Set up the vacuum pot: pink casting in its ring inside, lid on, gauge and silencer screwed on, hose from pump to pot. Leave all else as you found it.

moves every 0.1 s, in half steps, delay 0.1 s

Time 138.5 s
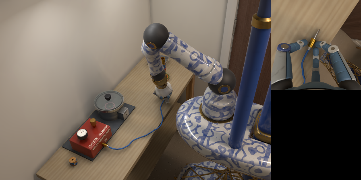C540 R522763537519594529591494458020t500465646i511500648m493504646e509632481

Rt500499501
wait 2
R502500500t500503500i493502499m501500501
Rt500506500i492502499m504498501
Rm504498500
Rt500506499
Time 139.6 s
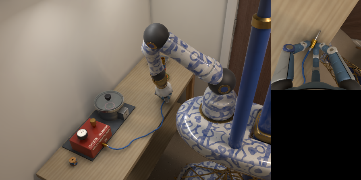C540 R522763537520594529591494458011t500474647i507502648m494503648e509632481

Rt500516492i477488483m522487483
R500498500t500521490i471485477m528484477
R496482498t500514494i478490484m521489484
R490464495498498502500i479490485m520489485
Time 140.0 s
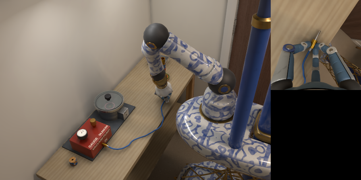C540 R522763537520594529591494458007t500476646i505501647m495502647e509632481

R480448484496488502500
R470440475492474501500t500513494
R465448468490460503500t500515493i477489483m523488483
R465462466487450505500t500517492i475488480m525487480
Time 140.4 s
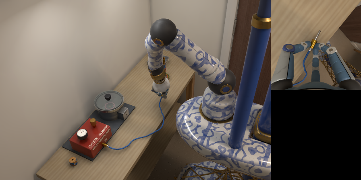C540 R517752533515595527595494470007t500475646i505500647m495502647e515625474

R467476465487444507500t500519491i472487477m527486477
R468486461489442507500
R470494457493444509500
R472498455493444509500m527486478
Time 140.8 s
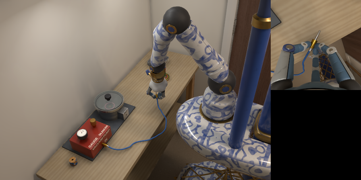C540 R510748525501597523599497510007t500476646i505500647m495502647e527616477

R474498455495444510500
R474500457497444510500
R472504457499444512500
R468508459501444512500
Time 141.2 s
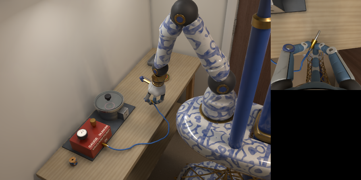C540 R504748516486597518587504548007t500476646i505500647m495502647e535612483

R464510462505444513500
R457514463505444515500
R450518461505450513500
R444524460505460513500
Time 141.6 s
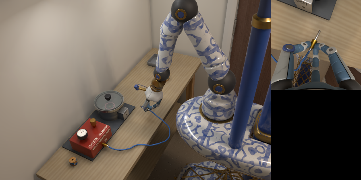C540 R496751508471595512561508579007t500476645i505500647m495502647e536612491

R443530464503478508500e448530495
R448530475502492504500e449530487
R465524486500498500500e461524492
R480518496e476518502
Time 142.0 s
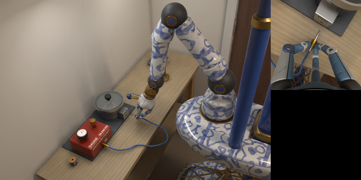C540 R485756502466593510549509587007t500476645i505500647m495502647e527618491

R492512501t500516493i475488481m524487481e485512505
R496506502t500512495i479491486m520490486e494506503
Re498502502
hold
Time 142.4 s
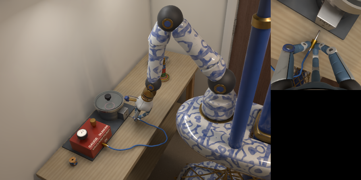C540 R482759501466593510548509587007t500476646i505501647m495502647e523621492

R500500500m520489485
Ri479490485
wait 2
R498500502t500518491i473487478m526486478
R496500504500502502500t500520491i472486477m528485477
R493500505502502504500i471486476m528485476
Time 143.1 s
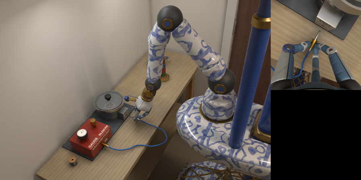C540 R482759501466593510548509587007t500476646i505500647m495502647e523621492

R493500507502502504500
R491498507
R491498505502500502500
R494498503
